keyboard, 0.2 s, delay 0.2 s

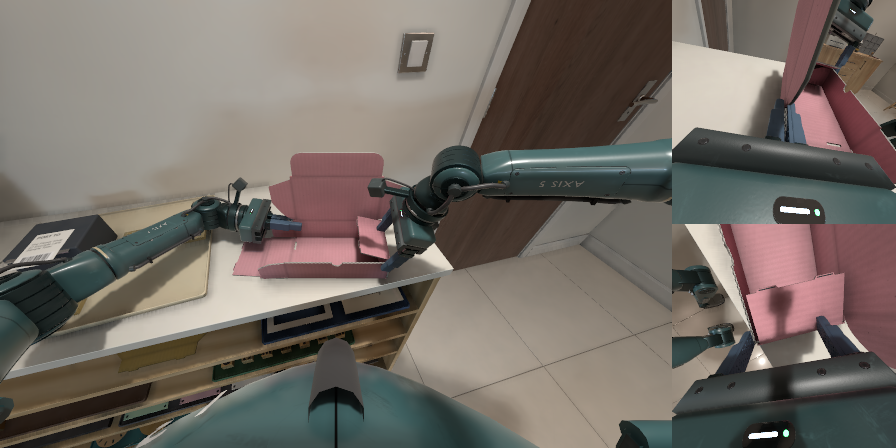R 103 366 326, -31 93 19, 2 -19 98, 86. L -95 387 414, 99 16 -1, -1 -2 -100, 3. Base. Head 0 43. Camera 433, 0 68 73, 100 0 0

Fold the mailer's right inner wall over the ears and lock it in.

R> d7 f1 w6 i4 q11 l6 x6 L> x3
